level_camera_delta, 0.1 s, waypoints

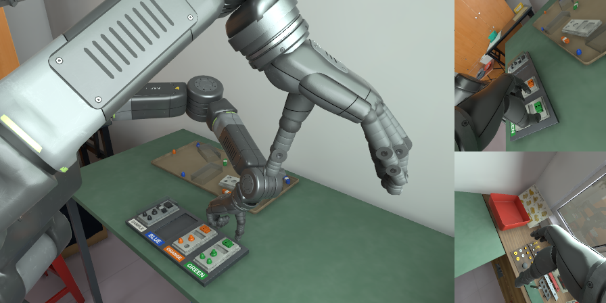R 100 190 331, 0 100 0, 99 0 -14, 96, tips 15 -12 123, 21 106 124, 4 106 125, -13 107 122, -28 104 102. L -18 596 738, -4 100 2, 75 4 -66, 33, tips 15 -14 125, 15 -80 125, 6 -43 74, -10 -40 66, -21 -39 59. Base. Camera 661, -1 45 89, 100 3 0

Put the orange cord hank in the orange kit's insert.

R500500501500500500500 L500487522500469500501t500501500i500500500m500500500r500500500l500500500 B501500500
